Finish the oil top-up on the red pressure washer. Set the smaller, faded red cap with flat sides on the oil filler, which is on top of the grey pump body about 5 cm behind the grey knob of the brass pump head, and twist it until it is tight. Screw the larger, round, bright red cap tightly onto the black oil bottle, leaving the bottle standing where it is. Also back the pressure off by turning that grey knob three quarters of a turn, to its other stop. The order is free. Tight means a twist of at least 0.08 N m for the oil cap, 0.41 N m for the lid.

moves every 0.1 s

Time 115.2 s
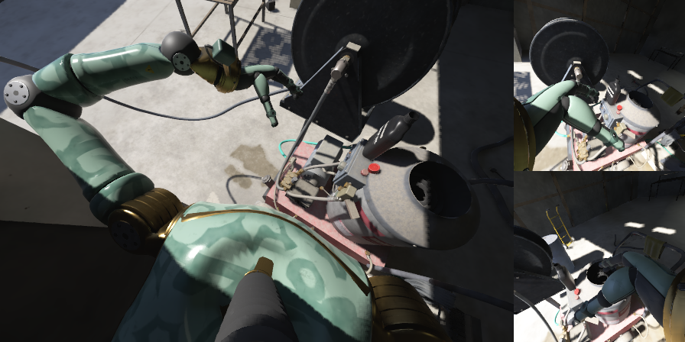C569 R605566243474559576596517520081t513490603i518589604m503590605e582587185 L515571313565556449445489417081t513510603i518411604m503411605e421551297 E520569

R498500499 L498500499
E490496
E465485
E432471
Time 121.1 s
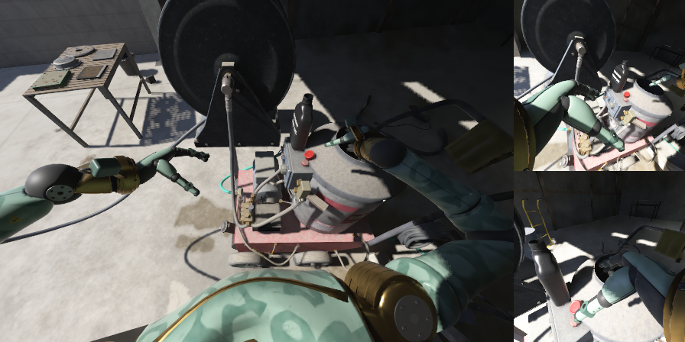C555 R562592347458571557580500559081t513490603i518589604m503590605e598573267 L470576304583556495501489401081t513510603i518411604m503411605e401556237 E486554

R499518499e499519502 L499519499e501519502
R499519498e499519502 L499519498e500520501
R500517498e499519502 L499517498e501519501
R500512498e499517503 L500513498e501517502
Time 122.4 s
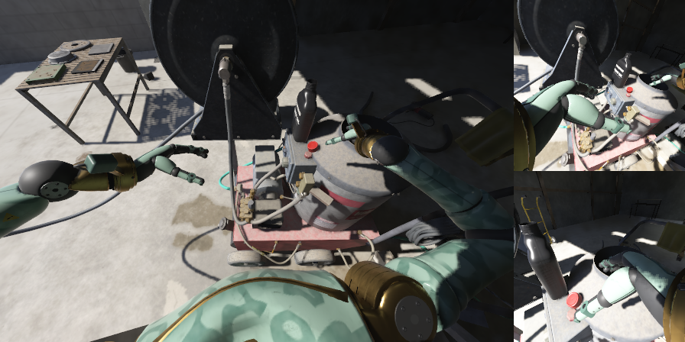C555 R562590347458571557580500559081t513490603i518589604m503590605e598573268 L470574304583556495501489401077t543491604i519401600m503402604e401555238 E486554

Lt528425465i504476482m500468484
Lt497434463m500479488
Lm500489491
Lt484482490i500497497m500494494
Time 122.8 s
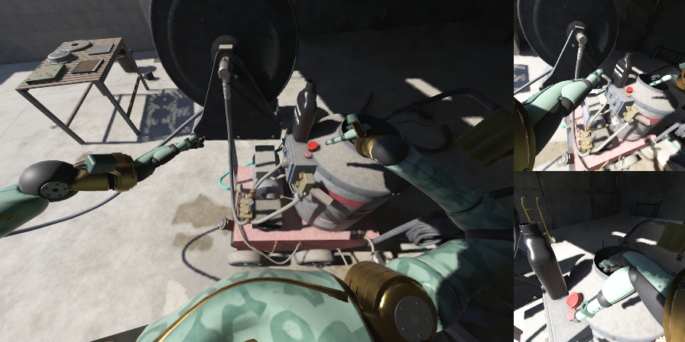C555 R562590347458571557580500559081t513490603i518589604m503590605e598573268 L470574304583556495501489401027t555418565i523382584m503375590e401555238 E486554

Lt490493497i500498497
Lt493497499i500498497
L499501500500499500500t496498500
L499504504500498501500i500497497
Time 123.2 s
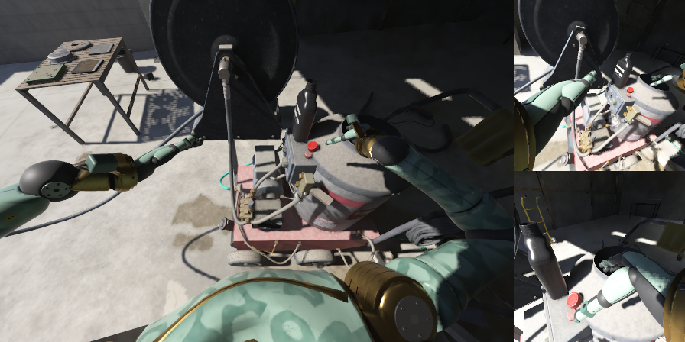C555 R562590347458571557580500559081t513490603i518589604m503590605e598573268 L469575304582556496502489401024t547413564i522381584m503371586e401555238 E486554

L499507508500496502500t500499499e503500509
L500509513499494502500i500497497e503501512
L500511518499493502500e504502516
L501513521500492502500t501500500e506502519
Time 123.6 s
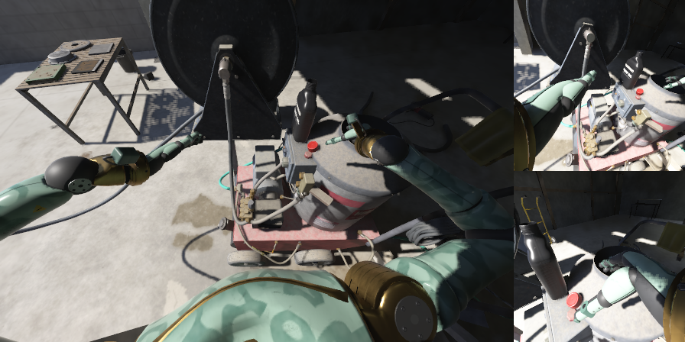C555 R562590347458571557580500559081t513490603i518589604m503590605e598573268 L470579312581559502511488401025t547413563i522379581m503371586e402555242 E486554

L503514524501491502500e507503521
R500500498 L507514526502491501500e509505524
L511513526504491498500e511507526
L515512525505492496500t499499500e511511526
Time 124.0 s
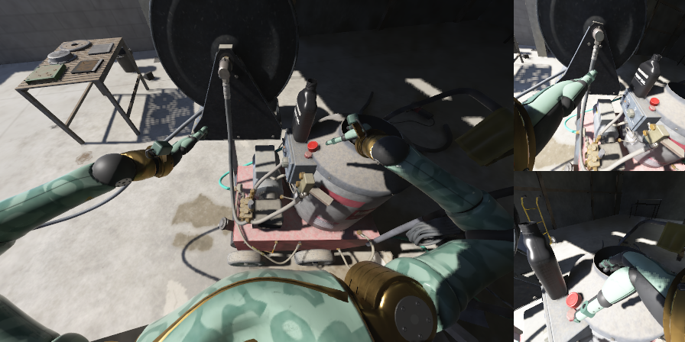C555 R562590347458571557580500559081t513490603i518589604m503590605e598573267 L473584322580559513522491403025t548413563i522379581m503371586e406557252 E486554

L520510524505494494500e513514527
L525509521506496491500
L529508517506498489500e515521525
L532506513505500488500e517522524
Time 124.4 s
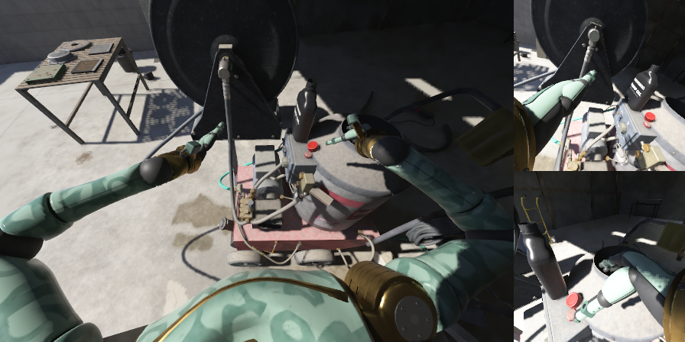C555 R562590347458571557580500559081t513490603i518589604m503590605e598573267 L485588333586546522527495404025t547413562i522379581m503371586e412564263 E486554

L534505508505501486500e517522521
L534504503504502485500e517523518
L533503499503504485500e517521516
L531502496502505486500e518522513
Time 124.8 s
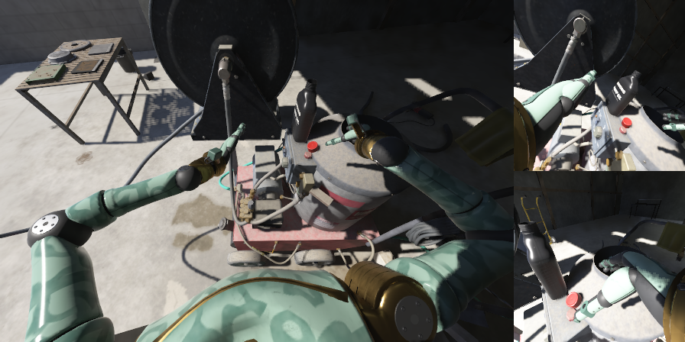C555 R562590347458571557580500559081t513490603i518589604m503590605e598573267 L501590335595525519521495402025t547413562i522379581m503371586e419573270 E486554

L528501494501505487500e517520511
L523501493501504489500e513517507
L518501493500504491500e512513506
L514500493500503493500e510512504
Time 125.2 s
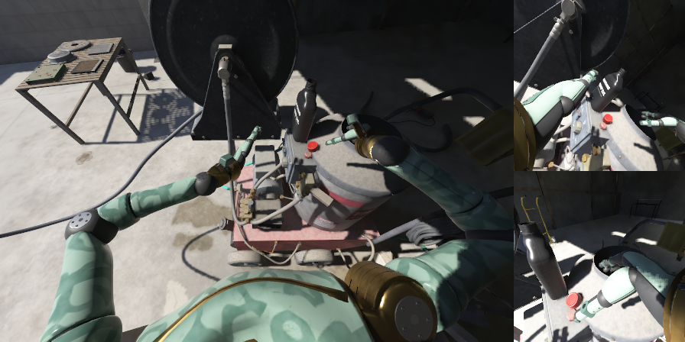C555 R562590347458571557580500559081t513490603i518589604m503590605e598573267 L511589332599510513514492401025t547413562i522379581m503371586e424581274 E486554

L509500495500502495500e508509503
L504499497500501497500e505504502
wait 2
L499500498
hold
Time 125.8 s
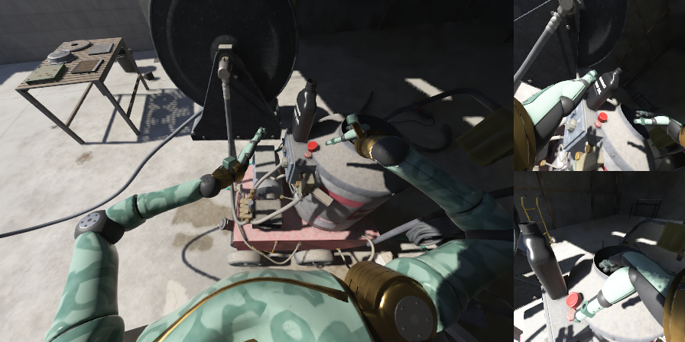C555 R562590347458571557580500559081t513490603i518589604m503590605e598573267 L513589331599506512512492401025t547413562i522379581m503371586e426583274 E486554

R498501500500499499500t500502501i500499501m500499500
R495506504502496497500t500512503i500493502m500496501
R492511509503492495500t500504501i500495501m500495500
R490517512504489493500t500502500i500498500
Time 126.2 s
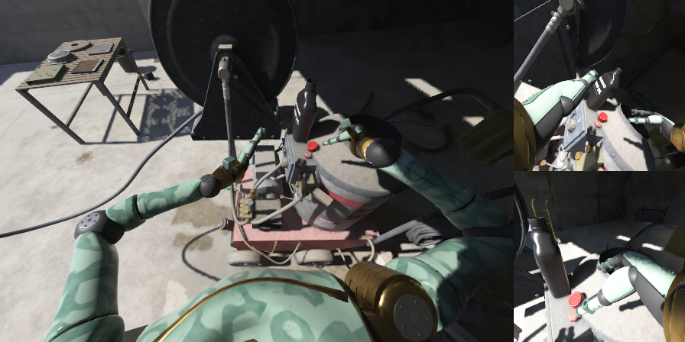C555 R559593350457571556575494566075t513496605i518581607m503586606e597573268 L513589331599506512512492401025t547413562i522379581m503371586e426583274 E486554

R489520514505488492500t500502500i500501499m500496500
R489521515505488492500t500503500i500502499m500495500
R489520514505488492500t500504500i500497499
R490518512504489493500m500496500
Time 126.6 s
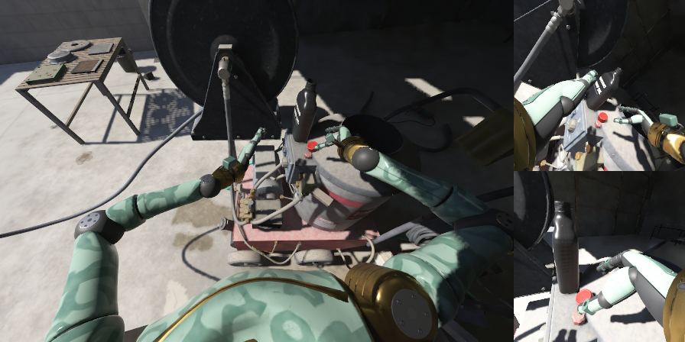C555 R555603357456573553560480577067t513499605i517578607m503580605e596573272 L513589331599506512512492401025t547413562i522379581m503371586e426583274 E486554

R492514509504492494500t500503500i500496499m500495500
R494509506503494496500t500503500i500501499
R496505503501496497500t500501500m500500499
R498502500t500509500i500497500m500498500
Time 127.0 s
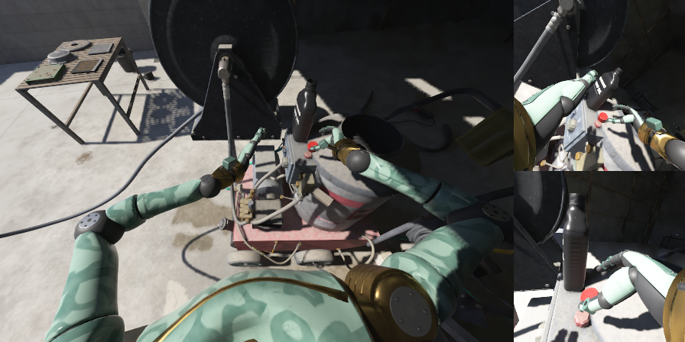C555 R553607360456574551552475581063t513502605i518577606m504577605e594573274 L513589331599506512512492401025t547413562i522379581m503371586e426583274 E486554

Rt500500499i500501500m500499500
Rt500506500i500497500m500496500
Rt500497500i500500499m500499500
Rt500498500
Rm500501500
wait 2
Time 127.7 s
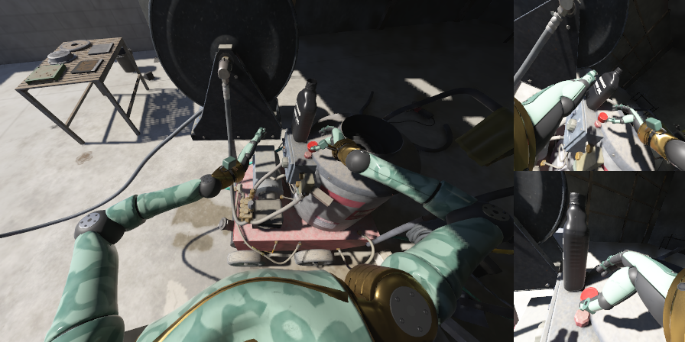C555 R553607360456574551553475581059t513503605i517575605m504575605e594573275 L513589331599506512512492401025t547413562i522379581m503371586e426583274 E486554

R499504500501500500500t500501500i500499500
R499510502t500500499i500498500
R499514504501500500500t500505500i500495500m500498500
R498517505502499501500t500502500i500498500m500497500
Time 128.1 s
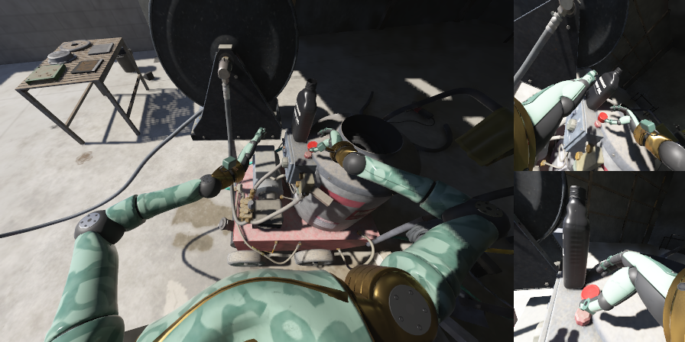C555 R553611361456573552553474581057t513505604i517573605m504575605e594574276 L513589331599506512512492401025t547413562i522379581m503371586e426583274 E486554

R499516504t500506500i500496500
R499513503501500500500t500501500i500500501m499500500
R499509502i500501500m500499500
R499506500i500501500
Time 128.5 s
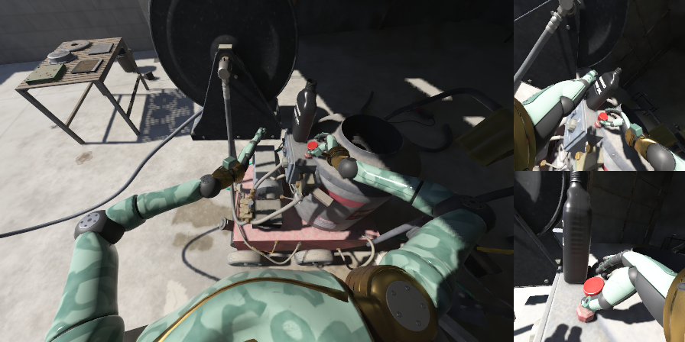C555 R552616363455572553552473581052t513508604i517571606m503573605e592575279 L513589331599506512512492401025t547413562i522379581m503371586e426583274 E486554

R499502499t500499500
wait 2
Rt500505500i500496500m500496500
Rt500512500i500488500m500488500
Rt500512500i500488500m500488500
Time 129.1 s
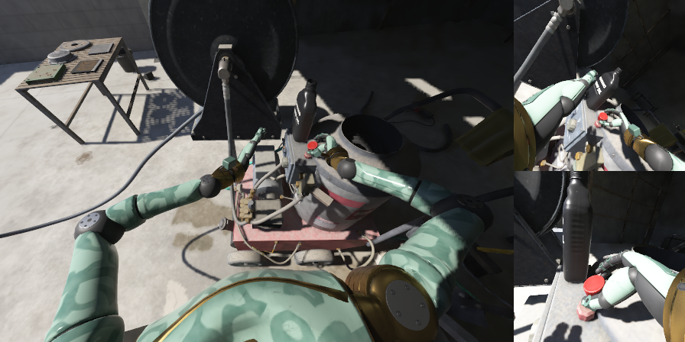C555 R552618363455572553552473581048t513509604i517570605m504570605e592575279 L513589331599506512512492401025t547413562i522379581m503371586e426583274 E486554

Rt500503500i500498500m500499500
Rt500508498i500497499m500500499
Rt501516496i500492498m500498498
Rt501518496i500489498m500494498
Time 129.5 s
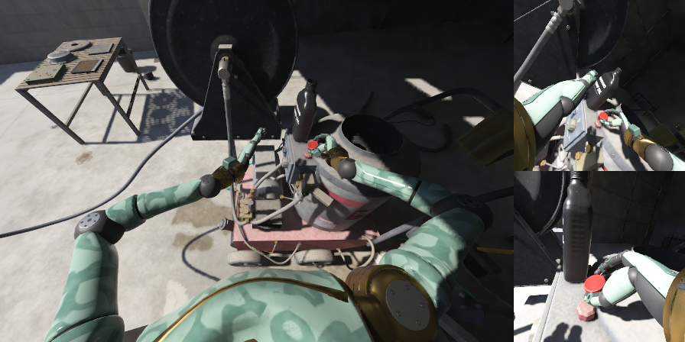C555 R552618363455572553552473581036t513516604i518564605m503565605e592575279 L513589331599506512512492401025t547413562i522379581m503371586e426583274 E486554

Rt502517496i500487497m500492498
Rm500492499
hold
Rt501517496i499488498
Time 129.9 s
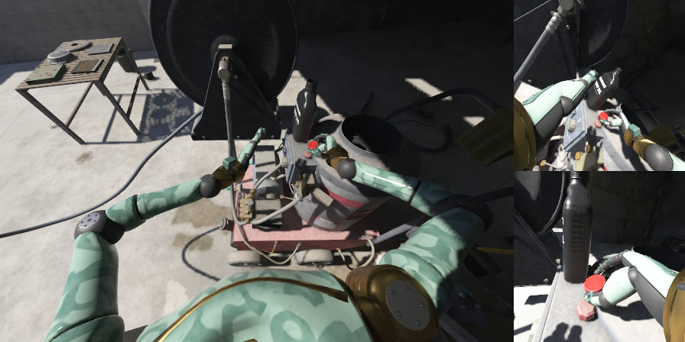C555 R552618363455572553552473581034t513517604i518563605m503563605e592575279 L513589331599506512512492401025t547413562i522379581m503371586e426583274 E486554

R499499499
R496492498
R493484498
R491472498500500502500
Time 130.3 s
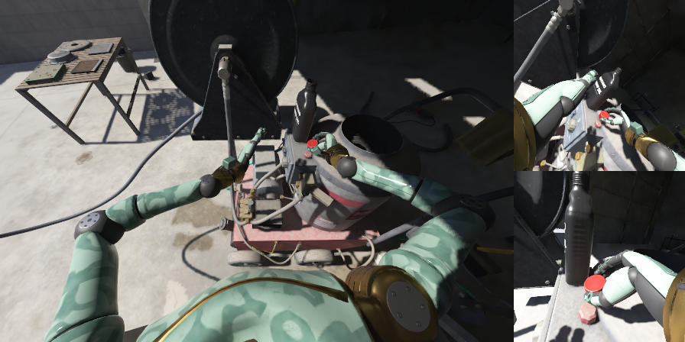C555 R551614363455572553552473581034t513517604i517563605m503563605e592574279 L513589331599506512512492401025t547413562i522379581m503371586e426583274 E486554

R491463499500500505500e502495499
R494455500500501508500
R498451501499501511500
R500449501499501512500
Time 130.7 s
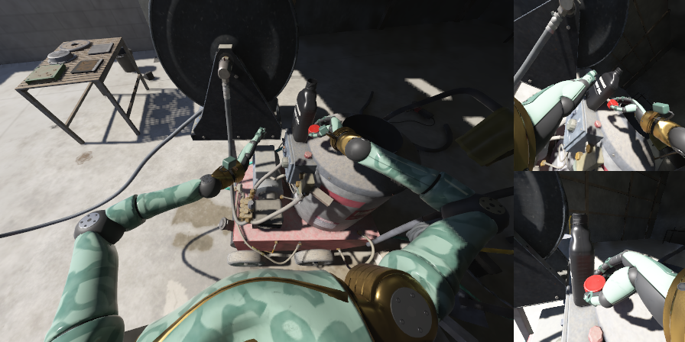C555 R549596364448567553556480581034t513517604i517563605m503563605e593571277 L513589331599506512512492401025t547413562i522379581m503371586e426583274 E486554

R500449501499501513500 L501500500
R499449501499501513500 L510500507
R499450503499501512500 L520499515
R498453507500501511500 L530499524
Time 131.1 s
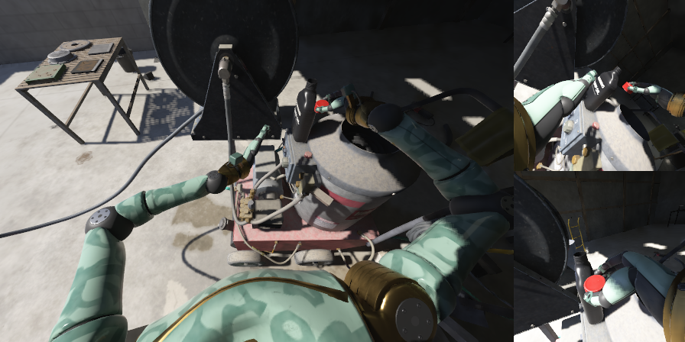C555 R549573365437558552560492580034t513517604i517563605m503563605e592566278 L518589335599506512512492401025t547413562i522379581m503371586e431583277 E486554

R498459512500501511500 L536500528
R496474520499501508500 L535499527
R494487527500501504500 L529499522
R493498530 L520499515
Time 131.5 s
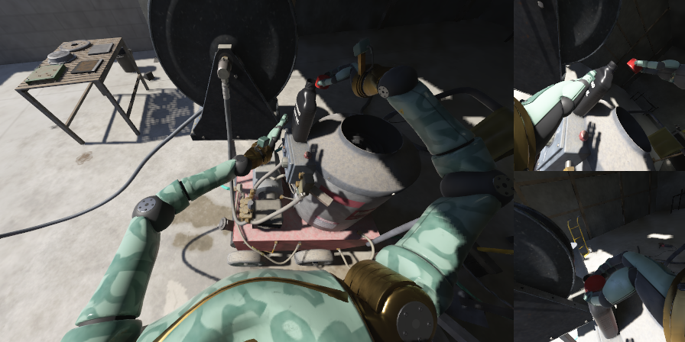C555 R547561374431550552561501579034t513517604i517563605m503563605e584560285 L532589347599506511512492401025t547413562i522379581m503371586e451582281 E486554

R493503529501500500500 L512499509
R494504525 L505499503
R496504520
R497503514
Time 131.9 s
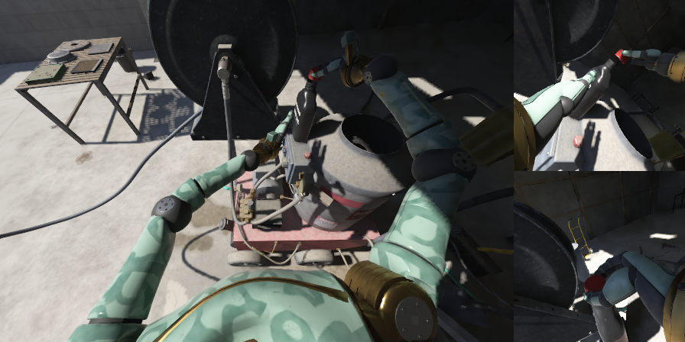C555 R545562386431550552561500580034t513517604i517563605m503563605e575558292 L536589350599506512512492401025t547413562i522379581m503371586e458582281 E486554

R497502508
R498502502
hold
hold
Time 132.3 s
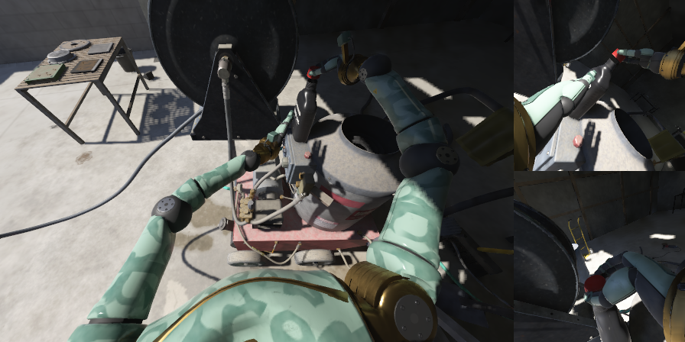C555 R544563389431550553561500579034t513517604i517563605m503563605e572558294 L536589350599506512512492401025t547413562i522379581m503371586e458582281 E486554

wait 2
L498499497
hold
R498499495
hold
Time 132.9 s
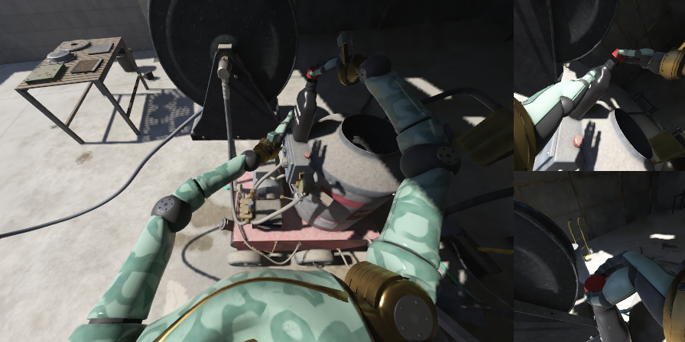C555 R544563389431550553561500579034t513517604i517563605m503563605e572558294 L536589350599506512512492401025t547413562i522379581m503371586e458582281 E486554

R499500496
hold
hold
R499500497499500500500
R500501498495500501500
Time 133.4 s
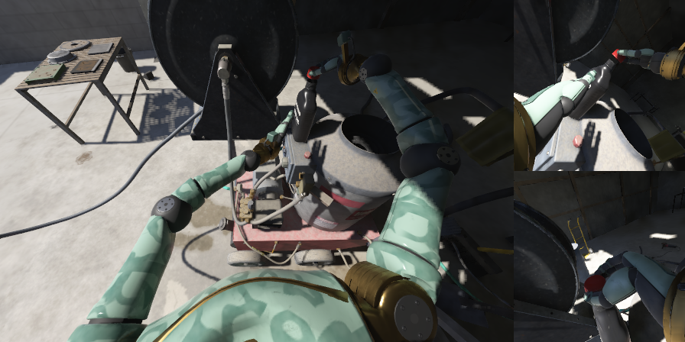C555 R545563389431551552561502579034t513517604i517563605m503563605e572558294 L536589350599506512512492401025t547413562i522379581m503371586e458582281 E486554

R500503499491500502500
R499503500490500503500
R499504499490500502500
R499504497494500501500
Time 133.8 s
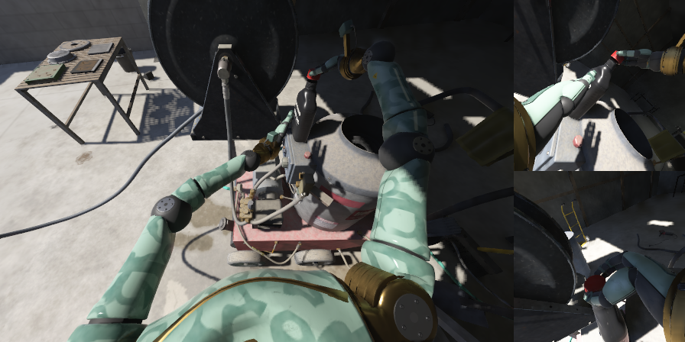C555 R545564390429555544560515578034t513517604i517563605m503563605e563556298 L536589350599506512512492401025t547413562i522379581m503371586e458582281 E486554

R499504495
R500504495
R499503494
R497502493500500500500
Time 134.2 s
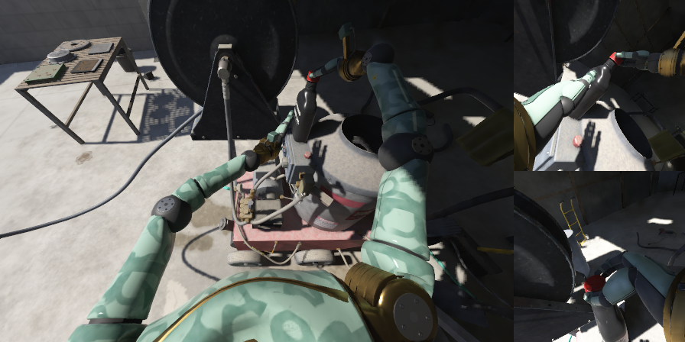C555 R545566390429555544560516578034t513517604i517563605m503563605e563557298 L536589350599506512512492401025t547413562i522379581m503371586e458582281 E486554

R496501492501500500500
R497502492504500498500
R498503493508500495500
R498504494509500494500
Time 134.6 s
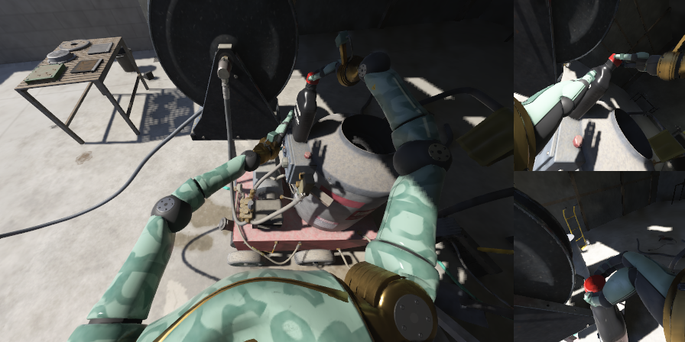C555 R545567389431555547561509579034t513517604i517563605m503563605e570558295 L536589350599506512512492401025t547413562i522379581m503371586e458582281 E486554

R497504495508500495500
R497505496
R499506496
R499506497
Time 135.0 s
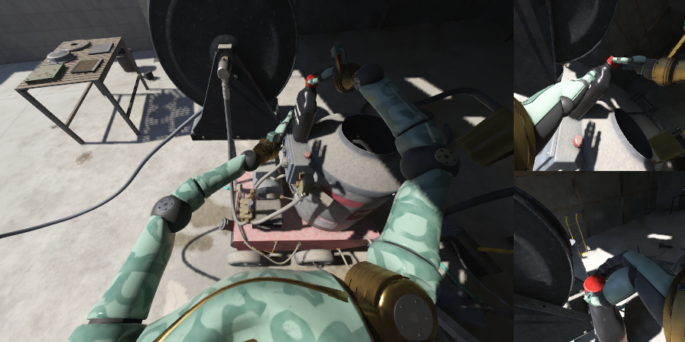C555 R544569388434555551561501579034t513517604i517563605m503563605e573559294 L536589350599506512512492401025t547413562i522379581m503371586e458582281 E486554

R498505496
hold
R499501496
R499501497500500500500
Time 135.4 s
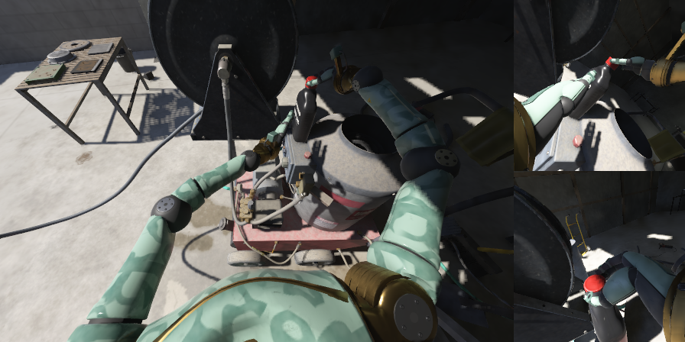C555 R544570389433554551561500579034t513517604i518563605m503564605e573560294 L536589350599506512512492401025t547413562i522379581m503371586e458582281 E486554

hold
R499502497t500521495i499485497m501492498
R499503496499503500500t501526492i499482495m501490497
R498504495499508500500t501527492i499481495m500489497e498503502
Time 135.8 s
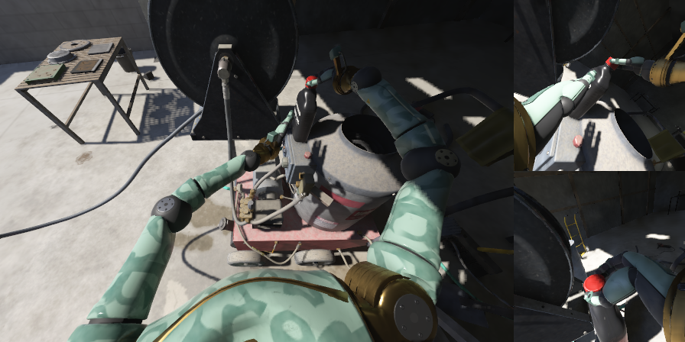C555 R544570389435554553564501577033t513518604i517563605m504564605e574560294 L536589350599506512512492401025t547413562i522379581m503371586e458582281 E486554

R498505495500512500500
R498505496500515500500i500481495
R497505497499517500500
R497506498499519500500
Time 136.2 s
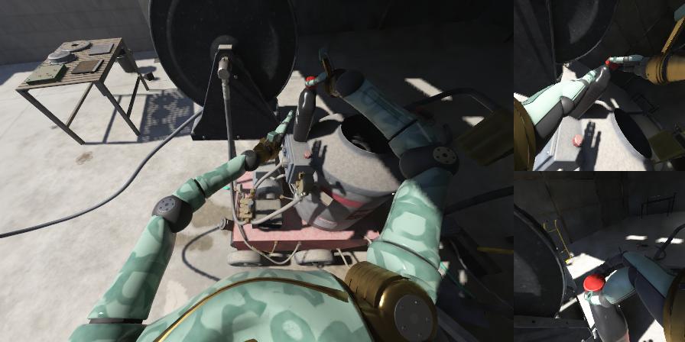C555 R544570389449554567579500561033t513518604i518563605m504564605e572559295 L536589350599506512512492401025t547413562i522379581m503371586e458582282 E486554

R497505498499519500500t501527491
R496505498499517500500
R497505499499511500500 L499500499
hold
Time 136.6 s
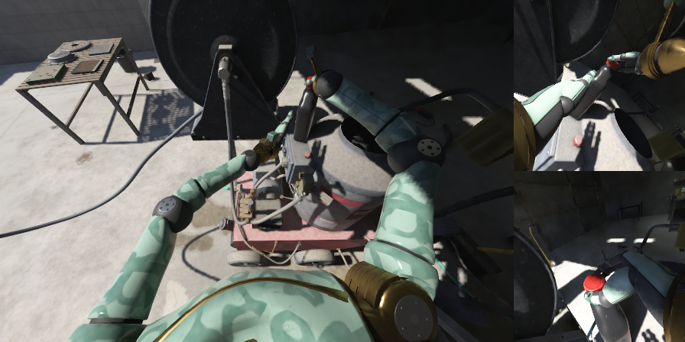C555 R544570389463554576590500544033t513518604i519563605m504564605e567557298 L536589351599506512512492401025t547413562i522379581m503371586e459582282 E486554

hold
hold
R498505498499507500500
R497505498499513500500
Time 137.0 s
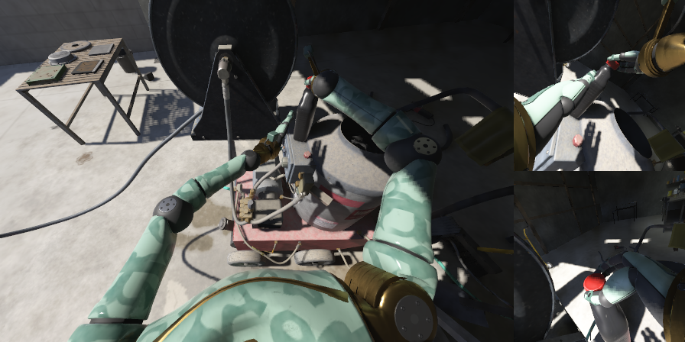C555 R544570389469553578593499537033t513518604i519563605m504564605e565556299 L536589351599506512512492401025t547413562i522379581m503371586e458582282 E486554

R496505498499515500500
R496505499498515501500
R496505499498516501500
R497505499499516501500
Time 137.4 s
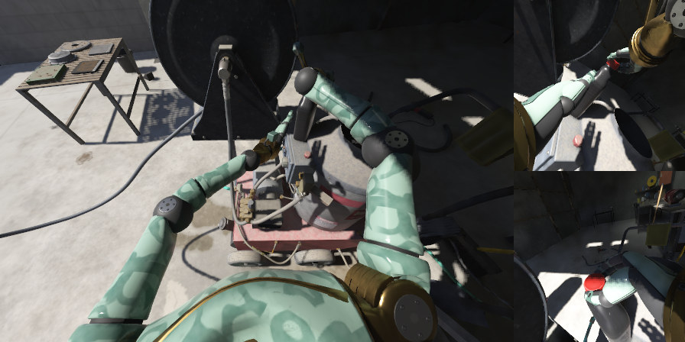C555 R544570389487554583599500515033t513518604i519563605m504564605e556556301 L536589351599506512512492401025t547413562i522379581m503371586e459582282 E486554

R497505498499515501500
R497505498499514500500
R497506498499509500500
hold
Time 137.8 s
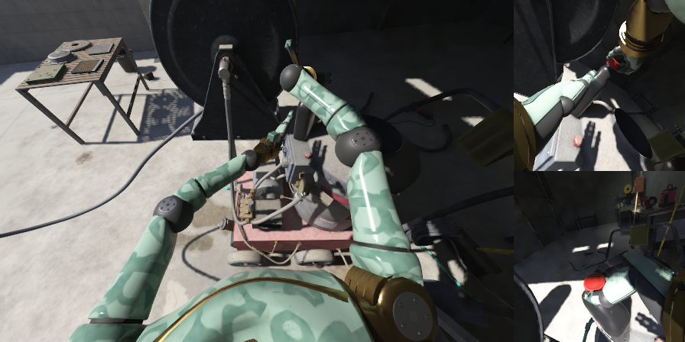C555 R544570389501554584600499500033t513518604i519563605m504564605e545557303 L536589351599506512512492401025t547413562i522379581m503371586e459582282 E486554

hold
hold
R499504498 L499500499
R498503499499499501500t501520495i498485497m500491498
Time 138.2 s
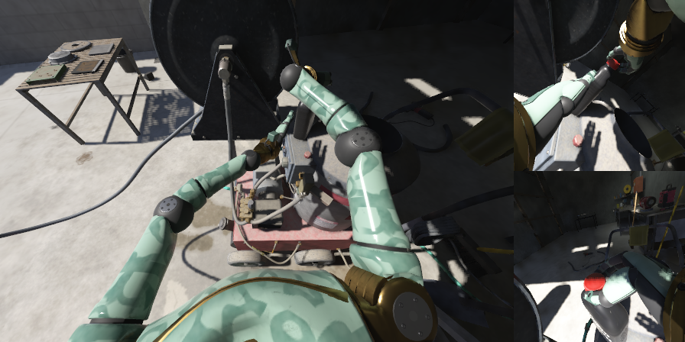C555 R544570389501554584600499500033t513518604i519563605m504564605e544557303 L536589351599506512512492401025t547413562i522379581m503371586e459582282 E486554

R498503499t500507499i499495499m500497499
R498503498499499501500t500499500i500501500m500501500
Rt500498500i500502500m500502500
R500502497500497501500t499497500i500503500m500503500
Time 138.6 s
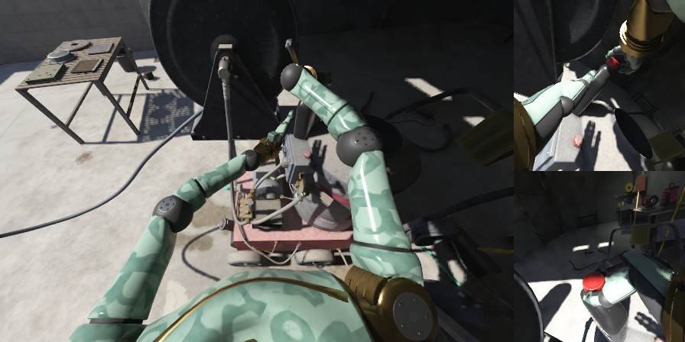C555 R544571389499555584600500501038t514516604i519565605m505566605e545556302 L536589350599506512512492401025t547413562i522379581m503371586e459582281 E486554

R501501496503488501500t499496500i500503500m500504500
R502499494505479500500t499487500i500512500m499511500
R503500494504474501500i499511500m499509500
R503500496502472501500i499507500
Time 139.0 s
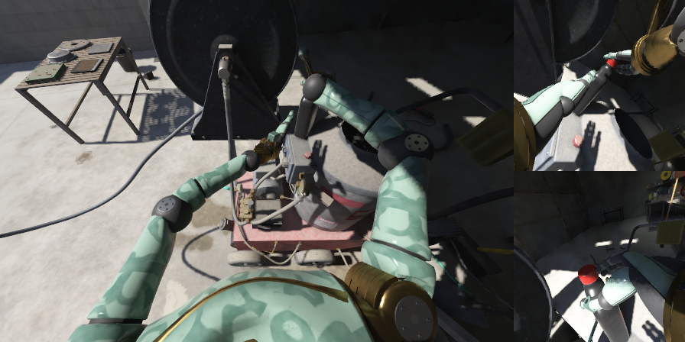C555 R544571388472550582595500533059t513505605i518577605m504576605e563555298 L536589350599506512512492401025t547413562i522379581m503371586e458582281 E486554

R502500499500471500500m499501500
R500501501499471500500
R500501501500471500500
R501501500500472500500
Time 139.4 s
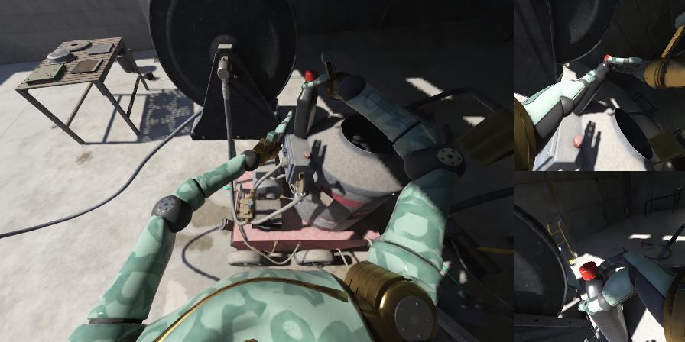C555 R544571388443551565575501566062t513502604i518577605m503576605e574558293 L536589350599506512512492401025t547413562i522379581m503371586e458582281 E486554

R502499500500473500500
R501498500501475500500
R500499499501478500500
R497500497501486500500i500499500
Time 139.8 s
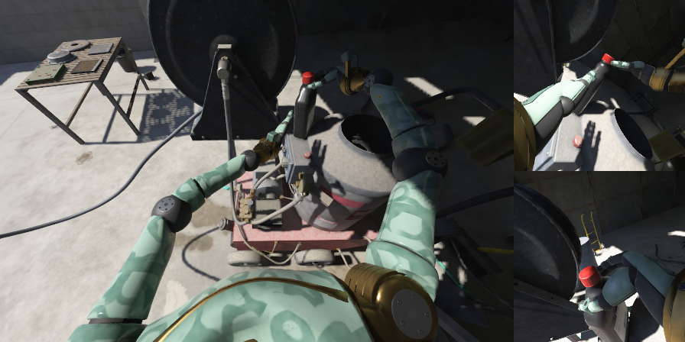C555 R545571389422550538545501589062t513502604i518577605m503576605e572563295 L536589350599506512512492401025t547413562i522379581m503371586e458582281 E486554

hold
Ri500498500
hold
hold
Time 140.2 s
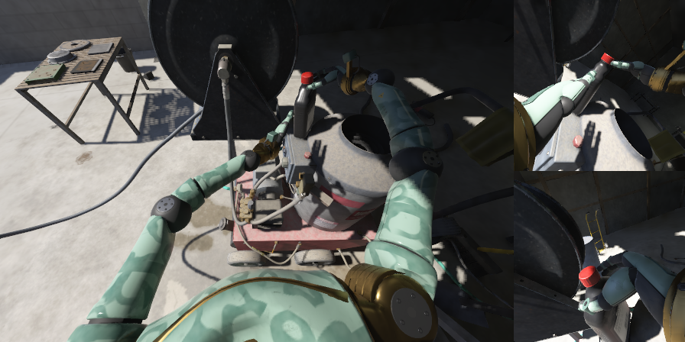C555 R545571389422550537543501590062t513502604i518577605m503576605e571563296 L536589350599506512512492401025t547413562i522379581m503371586e458582281 E486554

hold
hold
hold
hold
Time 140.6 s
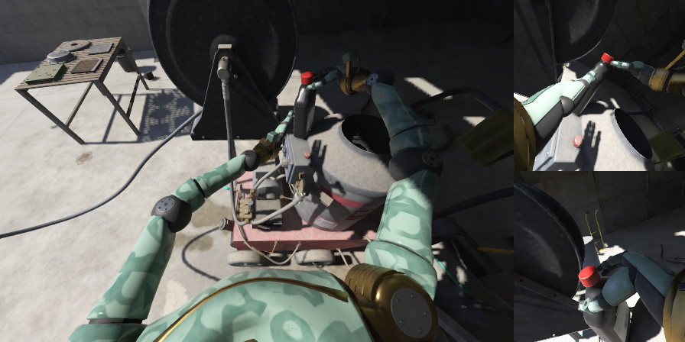C555 R545571389422550537543501590062t513502604i518577605m503576605e571563296 L536589350599506512512492401025t547413562i522379581m503371586e458582281 E486554

R497500494
hold
Ri500498500
hold
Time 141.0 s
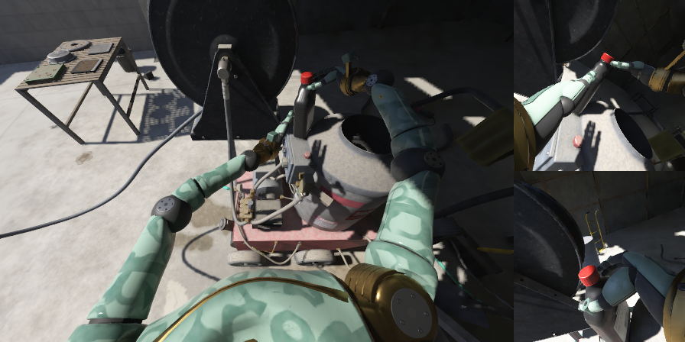C555 R544571388422550537543501590062t513502604i518577605m503576605e572563296 L536589350599506512512492401025t547413562i522379581m503371586e458582281 E486554

hold
R499499495
R500499495501501500500
R500499494501503500500
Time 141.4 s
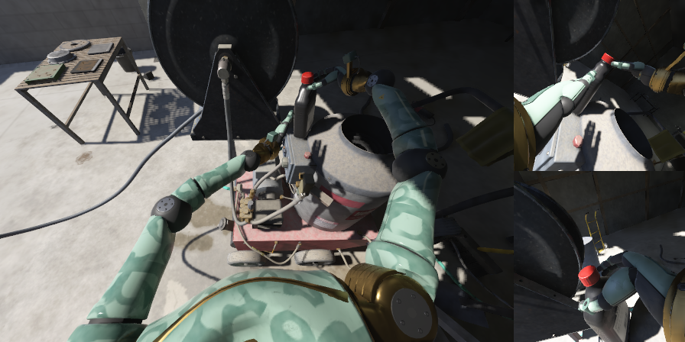C555 R545571388422550538544500590062t513502604i518577605m503576605e573563295 L536589350599506512512492401025t547413562i522379581m503371586e458582281 E486554

R501499493500504500500
R502500492500506499500i500498500
R502500492500508499500
R502500492500509500500
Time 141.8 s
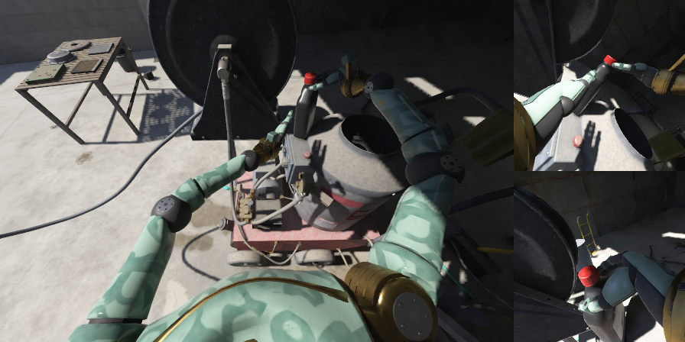C555 R547571387427550546553500585062t513502604i518576605m503576605e576562292 L536589350599506512512492401025t547413562i522379581m503371586e457582281 E486554

R502500492500510500500
R501500492500511500500
R501500493500512500500
R501500494500512500500
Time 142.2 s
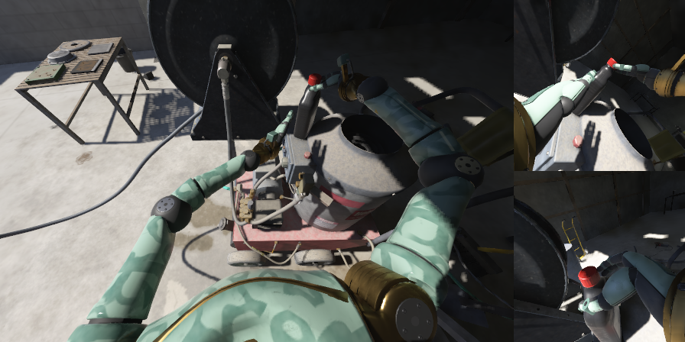C555 R548571385436550558567500574062t513502604i518576605m503576605e579559290 L536589350599506512512492401025t547413562i522379581m503371586e457582281 E486554

R500499494500511501500e498501502
R500499495500510501500e497502503
R501500495500509500500
R501500496500506500500i500499501
